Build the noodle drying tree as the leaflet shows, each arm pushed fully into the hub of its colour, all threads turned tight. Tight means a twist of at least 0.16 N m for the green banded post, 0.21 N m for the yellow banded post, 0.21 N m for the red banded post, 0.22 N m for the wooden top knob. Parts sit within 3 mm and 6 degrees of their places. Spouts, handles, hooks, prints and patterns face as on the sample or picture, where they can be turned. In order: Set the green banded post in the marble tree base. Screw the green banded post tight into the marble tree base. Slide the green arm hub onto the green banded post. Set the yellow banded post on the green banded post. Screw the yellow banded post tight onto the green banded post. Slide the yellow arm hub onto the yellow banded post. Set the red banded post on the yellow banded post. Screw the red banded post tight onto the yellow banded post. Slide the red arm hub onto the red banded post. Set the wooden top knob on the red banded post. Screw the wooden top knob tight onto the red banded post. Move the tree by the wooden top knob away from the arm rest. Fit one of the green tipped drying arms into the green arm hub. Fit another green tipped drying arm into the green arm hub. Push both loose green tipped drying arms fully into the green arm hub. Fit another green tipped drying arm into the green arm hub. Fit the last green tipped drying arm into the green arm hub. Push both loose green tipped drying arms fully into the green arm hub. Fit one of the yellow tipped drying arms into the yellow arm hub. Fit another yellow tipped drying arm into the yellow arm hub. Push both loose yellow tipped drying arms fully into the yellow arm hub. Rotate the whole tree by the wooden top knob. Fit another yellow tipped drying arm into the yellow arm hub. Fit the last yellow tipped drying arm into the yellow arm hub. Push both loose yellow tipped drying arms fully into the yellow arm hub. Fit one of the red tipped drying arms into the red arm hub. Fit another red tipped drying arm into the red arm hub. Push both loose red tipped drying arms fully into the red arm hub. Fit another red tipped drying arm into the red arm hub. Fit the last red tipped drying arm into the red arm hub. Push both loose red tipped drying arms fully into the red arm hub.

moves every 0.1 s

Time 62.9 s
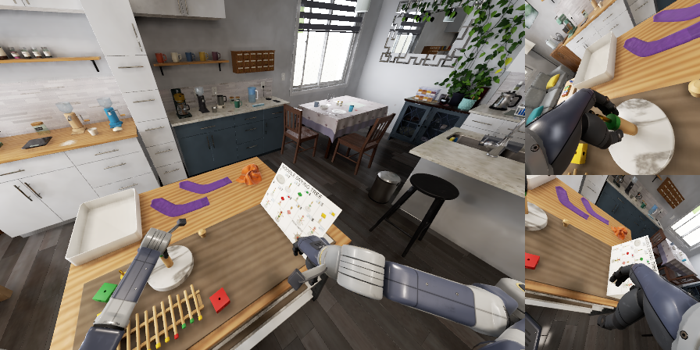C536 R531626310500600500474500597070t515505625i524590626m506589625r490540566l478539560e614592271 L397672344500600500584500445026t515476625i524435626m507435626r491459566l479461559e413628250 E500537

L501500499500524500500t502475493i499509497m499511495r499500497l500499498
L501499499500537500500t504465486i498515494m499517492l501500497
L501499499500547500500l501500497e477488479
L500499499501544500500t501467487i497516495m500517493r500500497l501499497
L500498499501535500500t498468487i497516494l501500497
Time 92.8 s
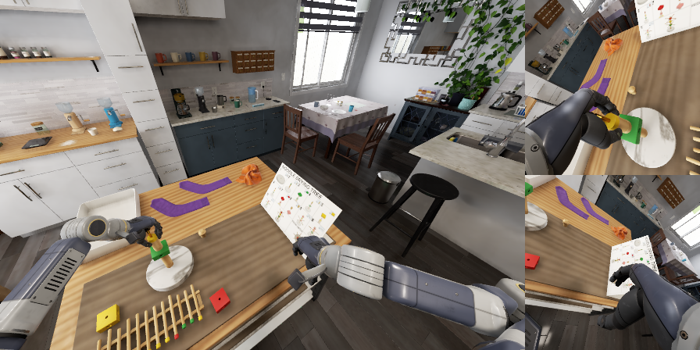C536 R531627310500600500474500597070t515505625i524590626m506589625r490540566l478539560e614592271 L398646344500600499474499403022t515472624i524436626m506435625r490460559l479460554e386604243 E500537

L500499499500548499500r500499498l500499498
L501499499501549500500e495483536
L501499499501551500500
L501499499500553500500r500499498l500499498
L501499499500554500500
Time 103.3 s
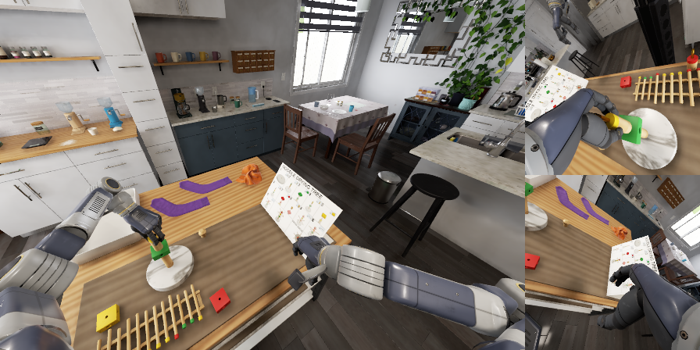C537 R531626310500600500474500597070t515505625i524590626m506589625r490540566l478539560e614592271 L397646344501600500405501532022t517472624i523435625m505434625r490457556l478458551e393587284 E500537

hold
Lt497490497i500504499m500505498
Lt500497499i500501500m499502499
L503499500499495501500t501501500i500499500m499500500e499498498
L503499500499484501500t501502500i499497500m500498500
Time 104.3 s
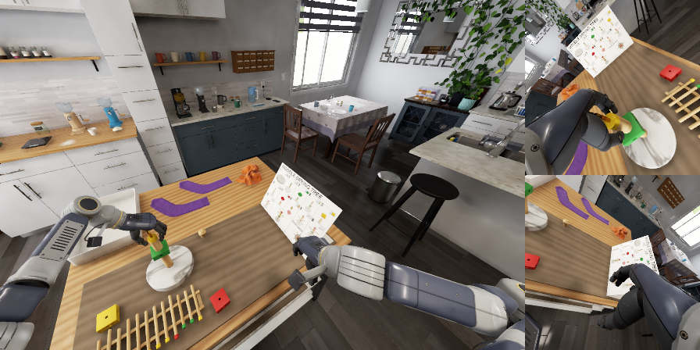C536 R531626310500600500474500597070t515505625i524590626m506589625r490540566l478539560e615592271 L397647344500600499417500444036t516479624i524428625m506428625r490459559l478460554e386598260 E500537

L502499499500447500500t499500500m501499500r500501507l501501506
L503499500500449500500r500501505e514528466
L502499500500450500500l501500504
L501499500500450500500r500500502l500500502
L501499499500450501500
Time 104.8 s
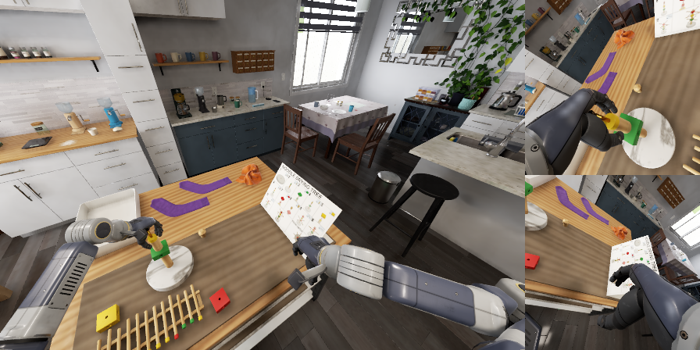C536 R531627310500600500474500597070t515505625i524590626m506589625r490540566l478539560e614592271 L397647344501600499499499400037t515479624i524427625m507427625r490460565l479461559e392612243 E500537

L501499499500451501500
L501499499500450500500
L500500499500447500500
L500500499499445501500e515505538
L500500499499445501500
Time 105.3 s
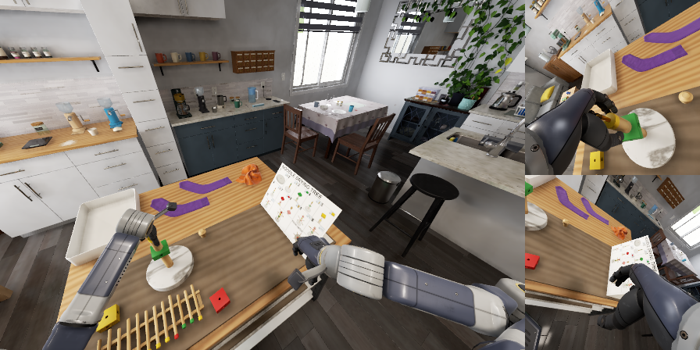C536 R531627310500600500474500597070t515505625i524590626m506589625r490540566l478539560e614592271 L398646344501600501583500444037t515479624i524427625m507427625r490460566l478461559e403620253 E500537

L500500499499452501500
L501500498498462500500t500499500m500501500e508492536
L501499498499476500500t500495500i500504500m500505500
L500499498499492500500
L500500498499501500500t499495500i500504500m500505500
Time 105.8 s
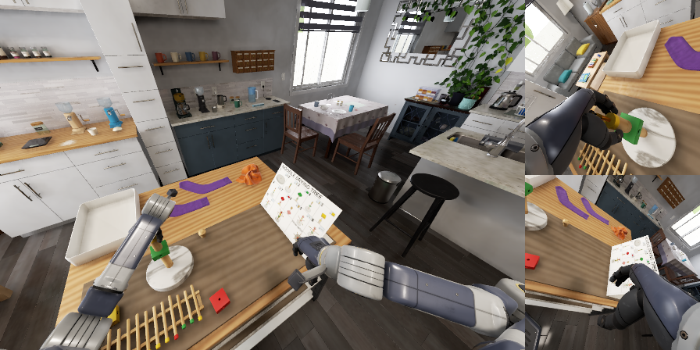C537 R531627310500600500474500597070t515505625i524590626m506589625r490540566l478539560e614592270 L398646344501600500599499488030t516476624i524430625m507431625r490460566l478461559e407618267 E500537

L500500498500504500500t499496500i500504500m500505500
L500500499500511500500t500496500i500504500m500505500
L500500499500521500500t500501500i500505500m500499500
L501500499500534500500t500496499i500501500m500502499e491504472
L501500499500546500500t500490497i499503499m500504498r500500498l501500499
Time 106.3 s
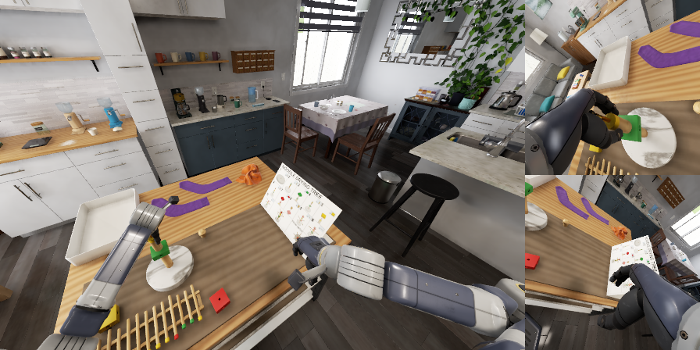C537 R531627310500600500474500597070t515505625i524590626m506589625r490540566l478539560e614592271 L397647344500600500590499457026t515474625i524434626m507433626r490460566l478461559e404620259 E500537

L501500498500552500500t501484496i499505498m499508497r500500497l501500497e487500461
L500499498501554500500t500484496i499506498m499509497
L500499498501553499500r500500497
L500499499500552499500i499507498m500509497r500500497l501500498e478481484
L500499499500551500500l501500498
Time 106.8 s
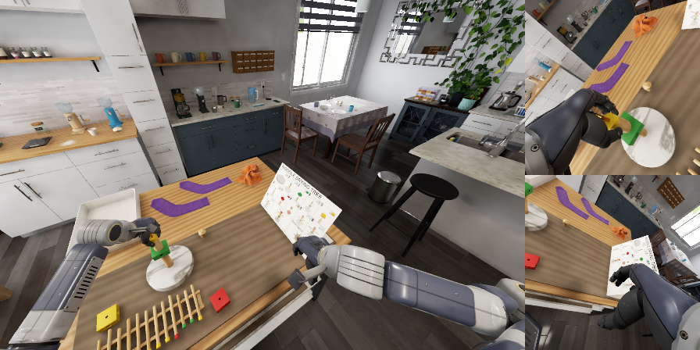C536 R531627310500600500474500597070t515505625i524590626m506589625r490540566l478539560e614592271 L398647344500600499503499400023t516471624i523434625m506433625r490460561l479461556e396615243 E500537

L500500499501550499500r500500497l500500498
L500500499500550499500l500500498
L500499500500552499500
L501499500501553499500t499486496r500499497l500499498
L501499500501554499500
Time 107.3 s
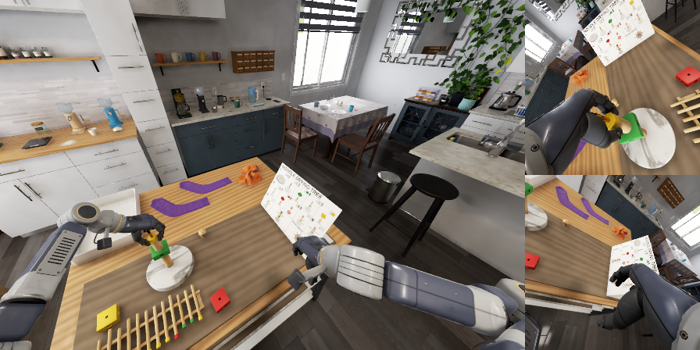C536 R531627310500600500474500597070t515505625i524590626m506589625r490540566l478539560e614592271 L397647344500600500419500441023t516472624i523434625m506434625r490459558l479460553e387603254 E500537

L501499500500555500500e499468553
L501499500500554500500
L502499500501550500500i499506499r500499499l500499499
L502499499500541500500
L502498499500529500500
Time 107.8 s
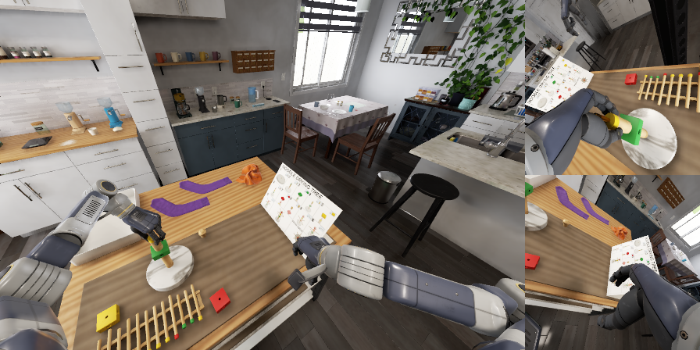C537 R531627310500600500474500597070t515505625i524590626m506589625r490540566l478539560e614592271 L397647344501600500403501525023t516472624i523434625m506434625r490458556l478459551e392589280 E500537

L502498499500515500500t497485495r499498499
hold
hold
hold
L503499500500498501500t499491498i500503499m500505499
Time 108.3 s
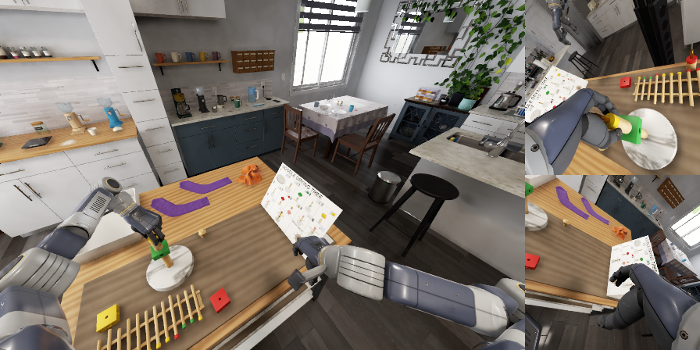C537 R531626310500600500474500597070t515505625i524590626m506589625r490540566l478539560e615592271 L397647344501600500405501532023t515472624i523435625m506434625r489457556l478458551e394587284 E500537

L503499500500495501500t500498500i500501500m500501500
L503499499500486501500t500501500i500499500m500499500
L502499499500474501500t500502500i500497500m500497500e486510475
L501500499500461500500t500502500i500496500m500496500
L501500498500451500500t500504500i500494500m500494500r500501501l500501501
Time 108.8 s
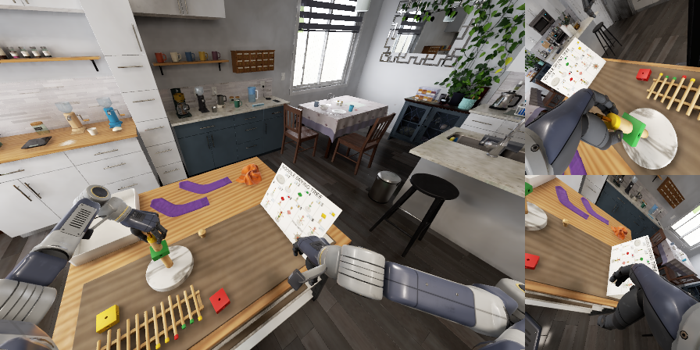C537 R531627310500600500474500597070t515505625i524590626m506589625r490540566l478539560e614592270 L398647344500600500400500494029t515476624i524432625m506431626r489457556l478458551e388592272 E500537

L501499497500446500500t500504500
L500498497500445500500r500502506l501502505e499527448
L501499499500447500500r500501504l501501504
L502500499500448500500r500501507l501502504
L502499500500450500500l501500504e509517472
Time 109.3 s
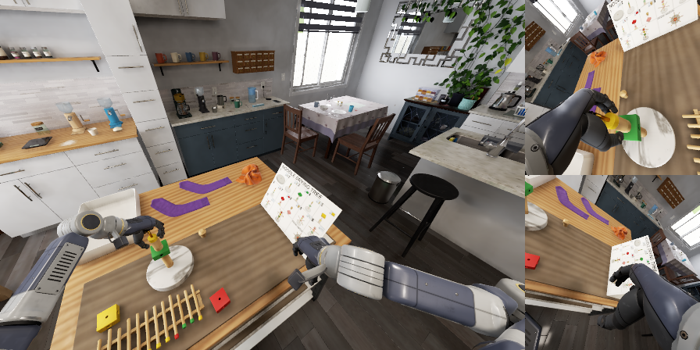C536 R531627310500600500474500597070t515505625i524590626m506589625r490540566l478539560e614592271 L397647344500600499461499408037t515479624i524427625m506427625r490459562l478461556e389607247 E500537

L502499500500452500500r500501505
L501499499500452500500r500500502l500500502
L500499499500451500500r500500501l500500501
L500499499500450501500l500500501
L501499499500448501500
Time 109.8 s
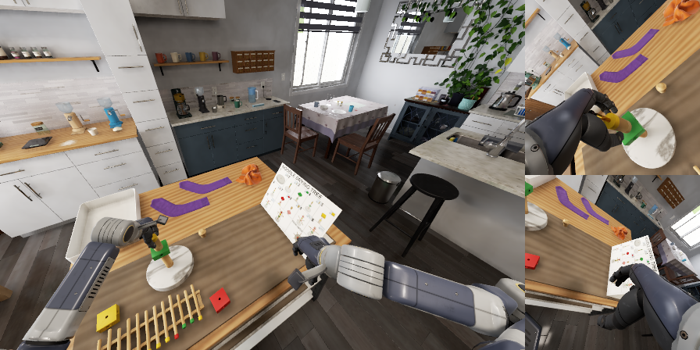C536 R531627310500600500474500597070t515505625i524590626m506589625r490540566l478539560e614592271 L398647344501600500550500413037t515480624i524427625m506427625r490459566l478461559e397617245 E500537

L500500499499446500500e515507536
L500500499499445500500
L500500499499449501500e512495545
L501500498499459501500
L500499498499473501500t500495500i500505500m500505500
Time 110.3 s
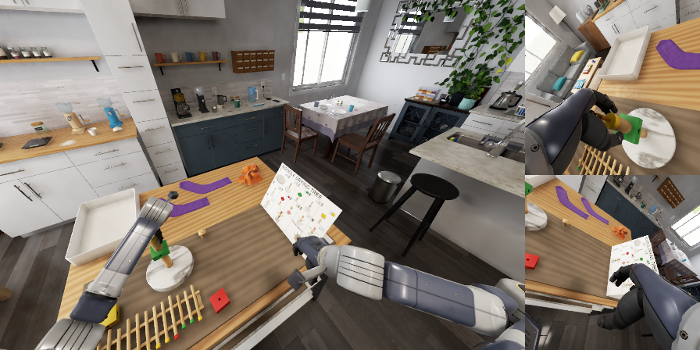C537 R531627310500600500474500597070t515505625i524590626m506589625r490540566l478539560e614592270 L398647344500600501599500483037t515479624i524427625m506427625r490459566l478461560e405618264 E500537

L500500498499490500500
L500500498499500500500t500495500i500505500m500505500
L500499498499503500500t500495500i500505500m500505500
L500499499500509500500t500496500i500505500m500505500
L501500499500519500500t500495500i500500499m500503500
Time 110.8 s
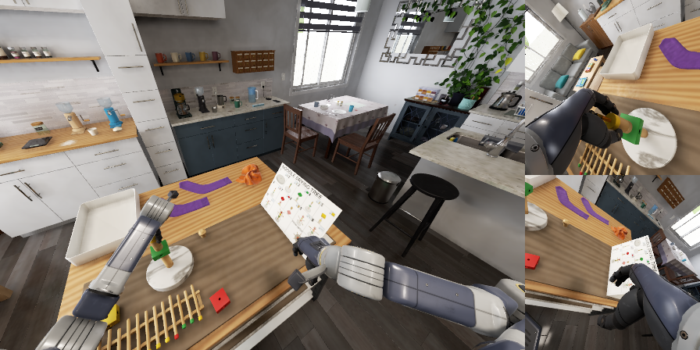C537 R531627310500600500474500597070t515505625i524590626m506589625r490540566l478539560e614592271 L397647344500600500597500478025t515474625i524434626m506434626r490459566l478461560e405618265 E500537

L501500499500531500500t500495499i500503499m500502499e490503473
L501500498500544499500t501489497i499505499m500505498r500500497l501500498
L500500498500551499500t501484495i499509498m500508496e486500459
L500500499500553500500r500500497l501500497
L501500499501553500500t500484496i499509498m500509497r500500497l501500497e481488471
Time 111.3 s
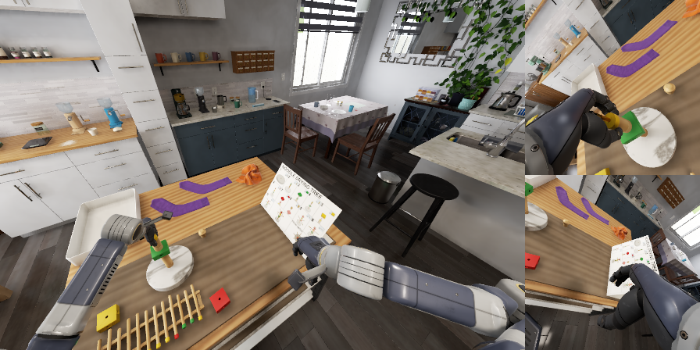C536 R531627310500600500474500597070t515505625i524590626m506589625r490540566l478539560e614592271 L398647344500600499545499411022t516472624i524435625m506434625r490460563l479461557e399618247 E500537

L501499499501551499500
L501500499500550499500r500500497l500500498
L501500499500549500500r500499497l500500498
L501500499500549500500
L501500499500550499500t501484495r500499497l500499498
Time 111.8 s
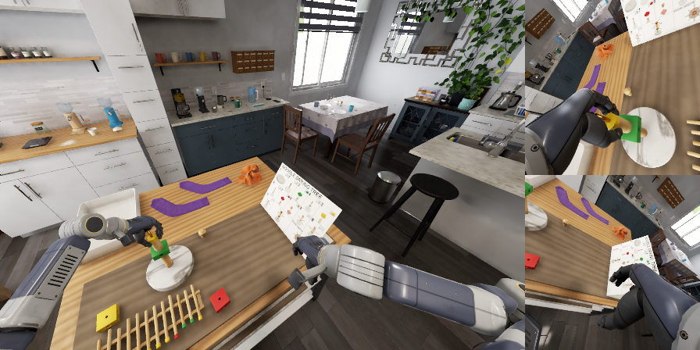C536 R531626310500600500474500597070t515505625i524590626m506589625r490540566l478539560e614592271 L397647344500600499455499411022t515472625i524435626m506434625r490459559l479461554e388607245 E500537

L501500499500552499500
L501500499501553499500
L501500499501554499500t500484495r500499499l500499499e500474550
L502500499500554500500
L502500499500553500500
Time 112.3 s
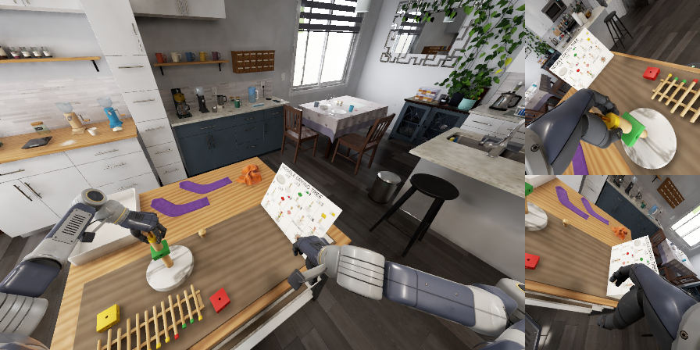C536 R531627310500600500474500597070t515505625i524590626m506589625r490540566l478539560e614592271 L398647344500600500401500490022t516472624i524435626m506435625r490458557l478459552e387594268 E500537

L502499499500545500500
L502499499500534500500
L502499499500520500500
hold
L502499498
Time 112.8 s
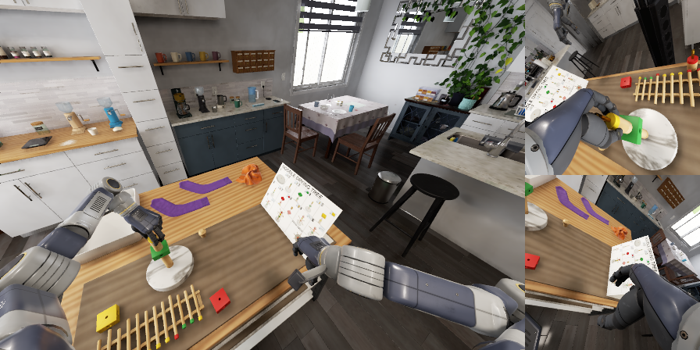C537 R531627310500600500474500597070t515505625i524590626m506589625r490540566l478539560e614592271 L398647344501600500405501532022t516472624i524435626m506435625r490458557l478459552e394587284 E500537

hold
L502499498500500501500t499487496i499506498m500506497r500499499l500499499
L502499499500499501500t500495499i499502499m500502499l500500499
L502499499500497500500t500501500i500499500m500499500r500501500l500500501
L502499498500487500500t500502500i500498500m500498500r500501501l500501501e492503488
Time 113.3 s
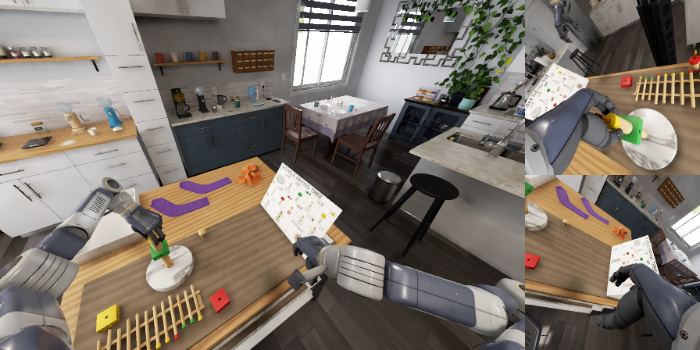C537 R531627310500600500474500597070t515505625i524590626m506589625r490540566l478539560e614592271 L398647344501600500404501527025t516475625i524434625m506434625r490458556l478459551e393587284 E500537

L501499498500475500500t500503500i500497500m500497500
L500500498500462501500t500503500i500496500m500495500
L500500498500451501500t500505500i500493500m500494500r500501504l501500502e485525449
L500499498501447500500t500503500i500495500l501500503
L501499498501446500500t499501500l501501503e497525448
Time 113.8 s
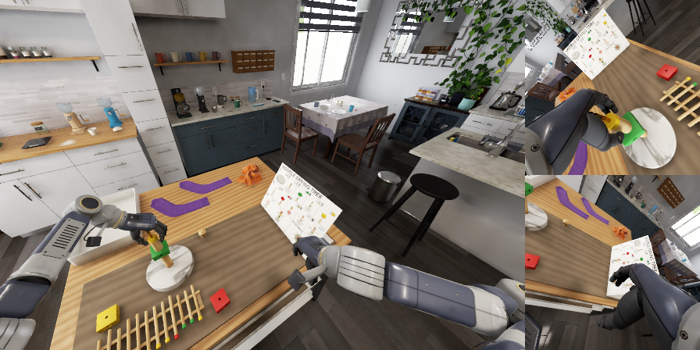C537 R531627310500600500474500597070t515505625i524590626m506589625r490540566l478539560e615592271 L397647344500600500415500448037t516480625i524427625m506427625r490459560l478459554e386598261 E500537

L502499499500447500500r500500502
L502499499500450500500i499500500r500500502l501502503
L502499499500451500500
L502499499500452500500r500500502l500501503e509515481
L501499500501453500500r500500502
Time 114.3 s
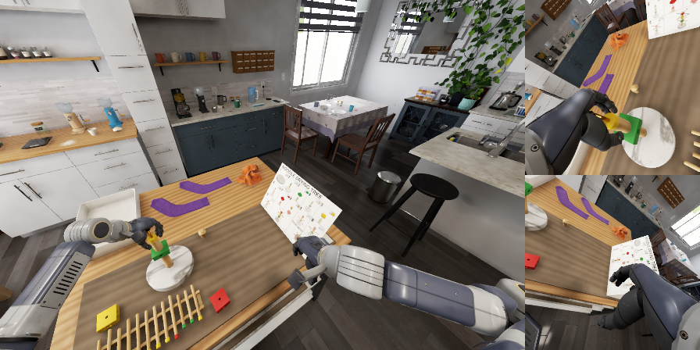C536 R531627310500600500474500597070t515505625i524590626m506589625r490540566l478539560e614592271 L398647344500600499483499401037t515479625i523427625m506427625r490459563l479462558e389608242 E500537

L500499500501453500500
L500499499500452500500r500500502l500499501
L500499499499449500500e516514524
L501500499499447500500
L500500499499445501500e515504543
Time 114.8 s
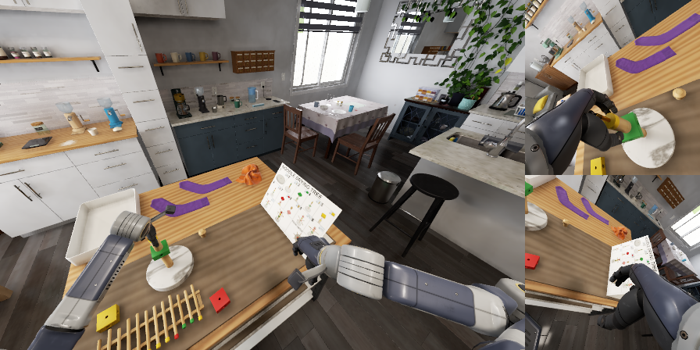C536 R531627310500600500474500597070t515505625i524590626m506589625r490540566l478539560e614592271 L398647344501600500569499428037t515479625i523427625m506427625r490459565l478461559e398617250 E500537

L500500499499447501500
L500499499499456501500
L500500498499469501500t500494500i500505500m500505500
L500499498499485500500
L500499498499497500500i500505500m501505500
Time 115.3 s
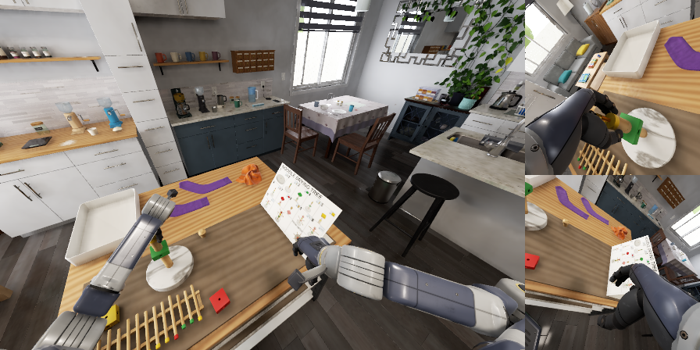C537 R531627310500600500474500597070t515505625i524590626m506589625r490540566l478539560e614592270 L397647344500600500599500488028t515474625i523431625m506431625r490459566l478461559e404616266 E500537

L500500498499502500500t500495500i500505500m501505500
L500500498500506500500t500495500i500505500m500505500e495498496
L501500498500516500500t500499500i500501500m500501500
L501500499500528500500t500493498i500503499m500503498
L501500499500541499500t500487496i499506498m500505497r500500497l501500497e488503465
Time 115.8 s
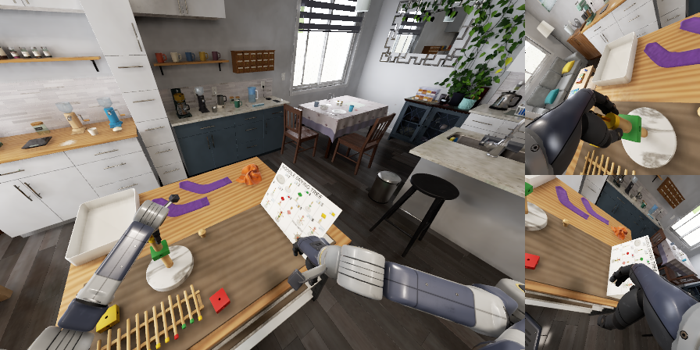C537 R531627310500600500474500597070t515505625i524590626m506589625r490540566l478539560e614592271 L398647344500600500593500464025t516473625i524433626m506433626r490459566l478461559e402617261 E500537

L500500498500550500500t500484495i499508498m500508497
L500499498501553500500e484494461
L501499499500553500500t500484496i499508498r500500497l501500498
L501499499500551500500t500485496l500500498
L500500499500550499500m499509497r499500497l500500498
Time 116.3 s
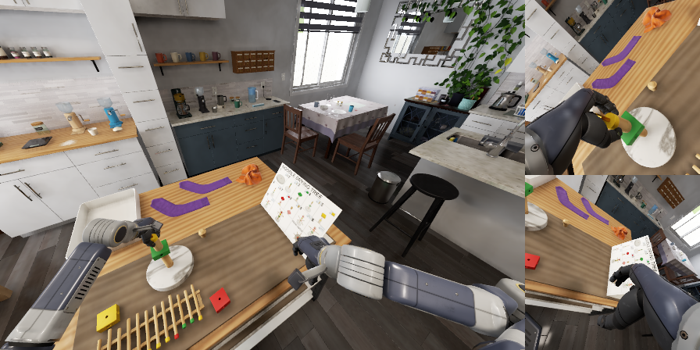C536 R531627310500600500474500597070t515505625i524590626m506589625r490540566l478539560e614592271 L398647344500600499514499401023t515471624i524434625m506433625r491459561l479461555e393613243 E500537

L500500499500549499500r499500497l500500498
L501500499500547499500
L501500499501548499500r500499497l500499498
L501499499501550499500
L501499500500552500500e494478541
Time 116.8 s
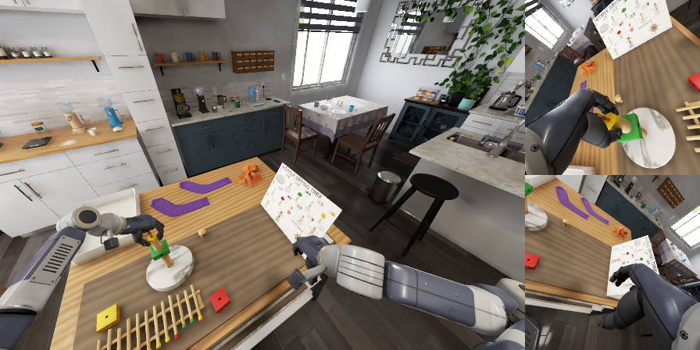C536 R531627310500600500474500597070t515505625i524590626m506589625r490540566l478539560e614592271 L397647344500600499437500422022t515472624i524435625m506434625r490459557l478460552e386602250 E500537

L501499500500554500500r500499499l500499499
L501499499501554499500
L502499499501554499500e512473558
L502499499500549500500m501507498r500499499l500499499
L502499499500539500500
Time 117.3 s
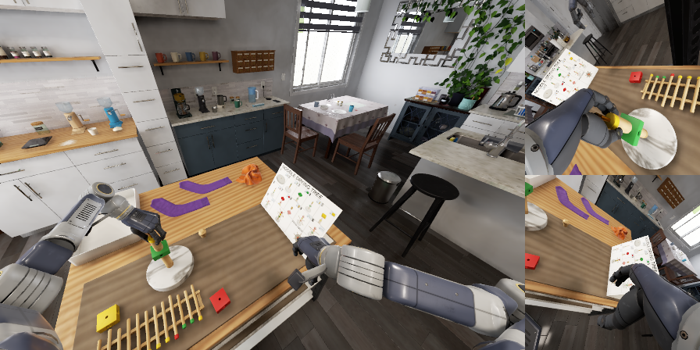C537 R531627310500600500474500597070t515505625i524590626m506589625r490540566l478539560e614592271 L397647344501600500401501516023t516472624i524435625m506434625r490458556l478458551e390589277 E500537

L503498499500526500500
hold
L502499498500503501500
hold
hold
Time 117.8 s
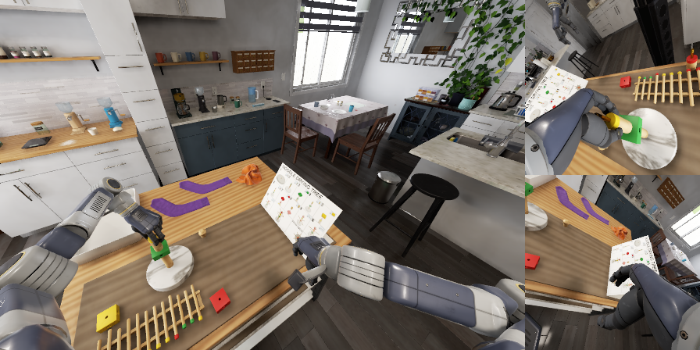C537 R531627310500600500474500597070t515505625i524590626m506589625r490540566l478539560e615592271 L398647344501600500405501532023t516472625i524435625m507434625r490457556l478458551e393586284 E500537

L502499499500499500500t499492498i499504499m500504499
L502499499500496500500t501500500i500499500m500500501
L502499498500486501500t500501500i500498500m500498500
L502499498500475501500t500502500i500497500m500497500e486510474
L501500498500463500500t500503500i500496500m500496500
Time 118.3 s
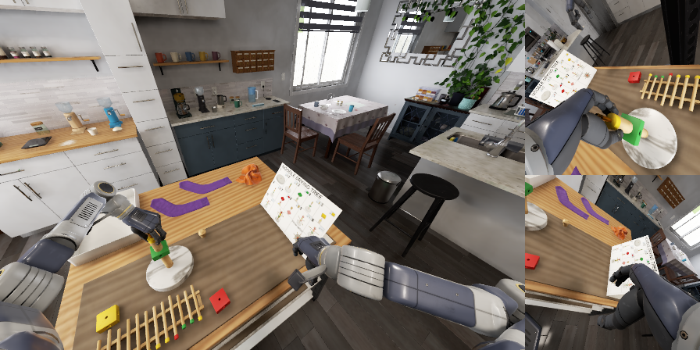C537 R531627310500600500474500597070t515505625i524590626m506589625r490540566l478539560e614592270 L398647344500600500401500512028t516475625i524433625m507432626r490457556l478458551e390589278 E500537

L501500497500453500500t500505500i500495500m500494500r500501502l500501501e484522451
L500499497500449500500t500505499i500496500r500503503l501503503
L501499498500448500500t499503499m500498499r500502506l500501504
L501499499500448500500t499500500r500501504l501502504e500520454
L501499500501449500500r500500503l501501506
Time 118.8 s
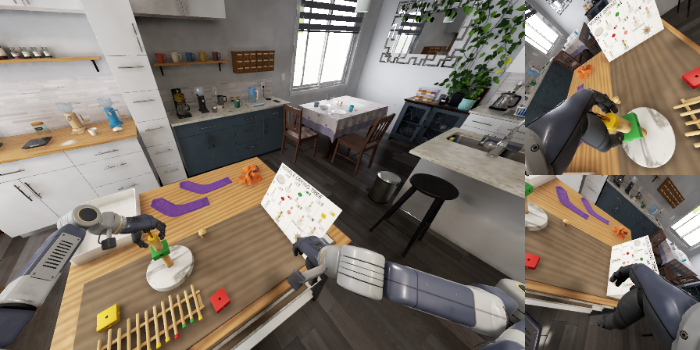C536 R531627310500600500474500597070t515505625i524590626m506589625r490540566l478539560e614592271 L397647344500600499439499421037t515480624i524427625m507427625r490460561l478461555e385601251 E500537

L502499500501452500500r500500502
L502499499500454500500r500500502l500500503
L501499499500455500500r500500502
L501499499500456500500r500500502l500500501
L501499499500459500500r500500502e512515507
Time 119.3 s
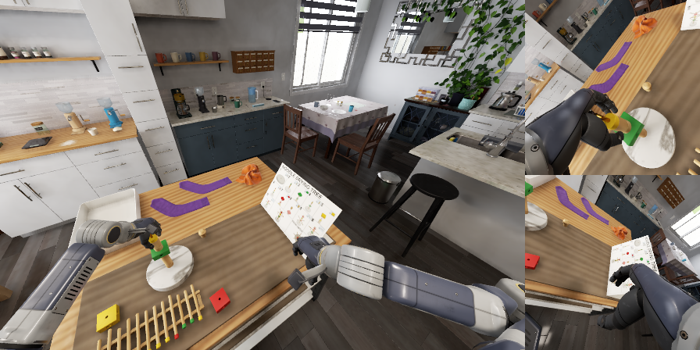C536 R531627310500600500474500597070t515505625i524590626m506589625r490540566l478539560e614592271 L398647344501600500520500402037t515479625i524427625m507427625r490460564l478461559e390609241 E500537

L500499500500464500500r500500502
L499500499500475500500t500494500i500505500m500505500
L500500499
Lt500494500i500505500
L500499498500502501500t500495500i500505500m500505500
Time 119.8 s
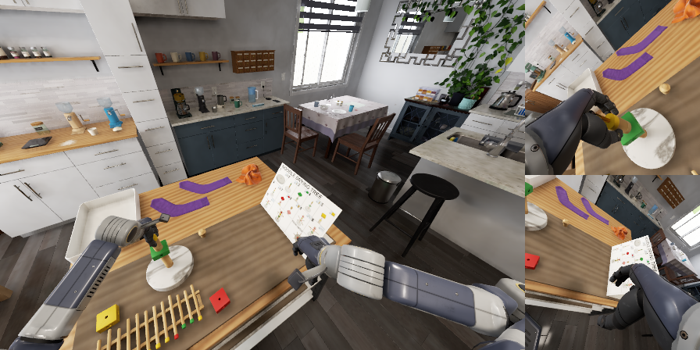C537 R531627310500600500474500597070t515505625i524590626m506589625r490540566l478539560e614592271 L398647344501600500547500412027t515474625i524433625m507432625r490460566l479461560e394613245 E500537

Lt500499500i500505500
L500500499500502500500i500506500m499500500
L500500499500508500500t500488497i499505499m499505498r500500499l500500499
L500500498500518500500t502474492i498510497m499510496r500500497l501500497
L500500498500529500500t502471489i498511495m500513495e486484491
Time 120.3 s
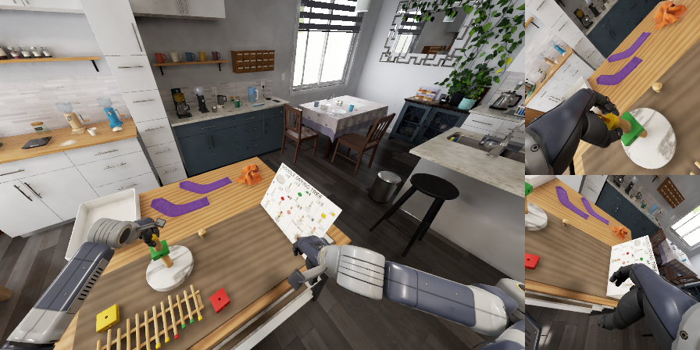C537 R531627310500600500474500597070t515505625i524590626m506589625r490540566l478539560e614592271 L398647344500600500528500404022t516471625i524436626m506433625r490460564l479461558e392612243 E500537

L500500498500539500500t502474490m500512495r500500497l501499497
L500499499500542500500t502472489i498513495m500514494r500500497l501499497
L500499500500538499500t502470488i497515495m499515494r500500497
L500499500501530499500t501468487i497516495m499516494r500500497l500500498
L501498500501516500500r500500497l500500498
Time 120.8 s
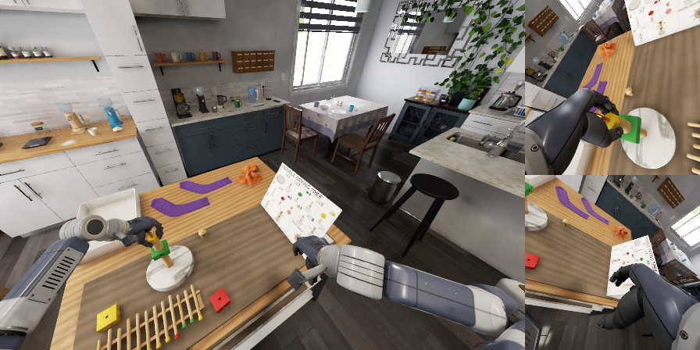C536 R531627310500600500474500597070t515505625i524590626m506589625r490540566l478539560e614592271 L398647344500600500464500407021t518471624i524435625m505435625r491460560l479460554e386603243 E500537

Ll500500498
L501499500500501500500
Lt499468486r499499498l500499498
hold
L501499500500502500500
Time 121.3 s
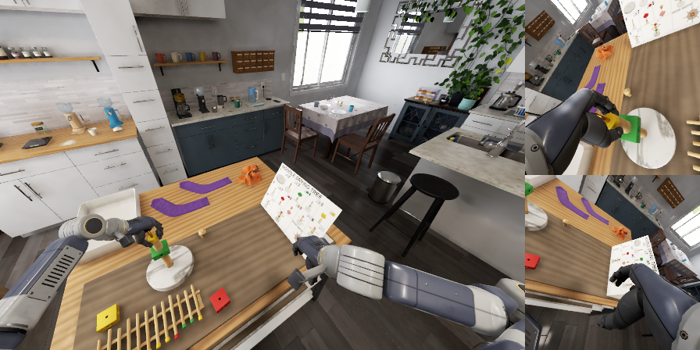C536 R531627310500600500474500597070t515505625i524590626m506589625r490540566l478539560e614592271 L398647344500600500462500408021t518471624i524436625m505435625r490459557l479459551e385603244 E500537

L501499500500511500500t498468486i498516494m501514494r500498499l500499499
L500499500500523500500
L500499499500535500500
L501499499500541500500
L502499500500536499500e499485533
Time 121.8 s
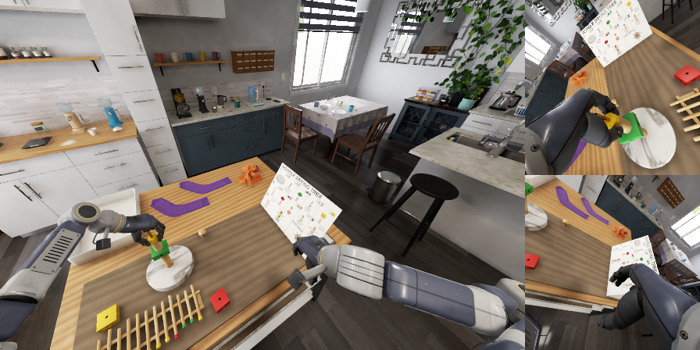C536 R531627310500600500474500597070t515505625i524590626m506589625r490540566l478539560e614592271 L397647344500600500420500440020t519471624i524436625m506435625r490458556l478458551e384599253 E500537

L502498500500527499500t496468486r500499500
L502498499500515500500
Lt492469486
hold
L501498500500501500500
hold
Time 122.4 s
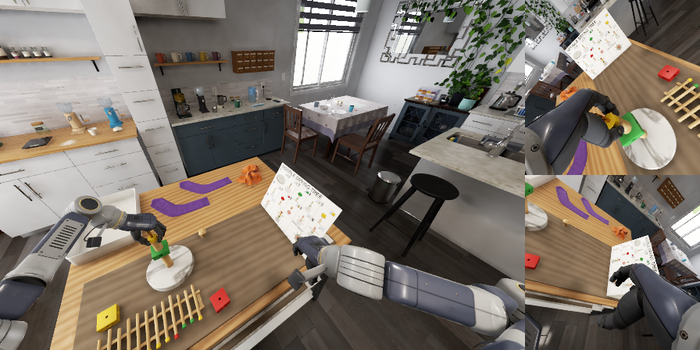C536 R531627310500600500474500597070t515505625i524590626m506589625r490540566l478539560e614592271 L398647344501600500410500455019t521470624i524436625m506435625r490457556l478458551e385596260 E500537

Lt490469486i497514495
Lt493477492i498510497m500510496
L502499500500499501500t497493498i500503499m500503499
L501499500500497501500t500501500i501499500m500499500
L501499500500496500500t500502500i500498500m500498500
L501499499500492500500t499503500i500496500m500497500
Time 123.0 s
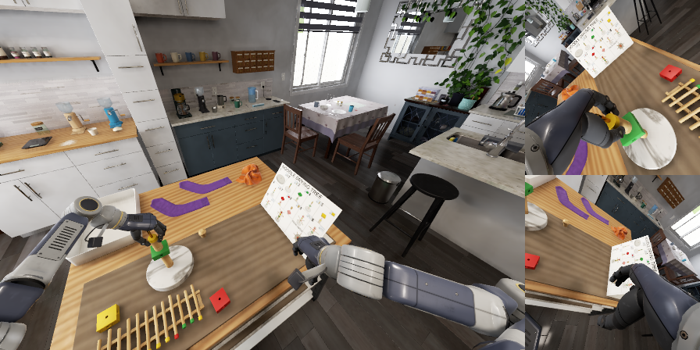C536 R531627310500600500474500597070t515505625i524590626m506589625r490540566l478539560e614592271 L398647344500600500412500452024t522473624i524435625m506433625r490457556l478458551e384596259 E500537

L501499499500484500500t499504500i500495500m500496500
L501500499500474500500t496508499i500493500m500494500r500500503l500501501e499508477
L501500498500463500500t494507499r500501504l500502505
L501499498500456500500t495504500r500502507l500501504
L501498498500461500500t497500500l501501506
